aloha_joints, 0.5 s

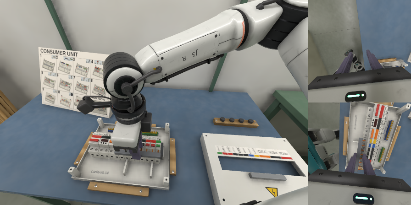R joints 115 19 -105 115 -71 75 24, 341 -33 111, 1 0 -100, 92 -39 1, 24. L joints 106 77 -87 119 102 -104 -69, 360 353 163, 0 0 -100, 92 -38 0, 55. Torso joints 346. Base. Camera 150 -25 473, 71 -23 -66, -30 -95 0
[1.845, 1.341, -1.526, 2.075, 1.780, -1.813, -1.203, 0.43, 2.008, 0.329, -1.836, 2.009, -1.239, 1.306, 0.414, 0.19, 0.346, 0.000, 0.000, 0.000]

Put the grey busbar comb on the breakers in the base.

[1.844, 1.343, -1.526, 2.076, 1.779, -1.811, -1.203, 0.43, 1.934, 0.256, -1.929, 2.061, -1.362, 1.184, 0.533, 0.01, 0.347, 0.000, 0.000, 0.000]
